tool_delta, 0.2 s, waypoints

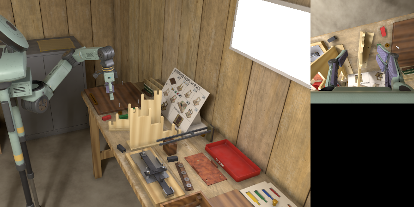R -223 803 1555, 7 100 2, -23 0 97, 79. Base. Camera 1051, 2 48 88, 100 -4 0

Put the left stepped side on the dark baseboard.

R451496495500495505463
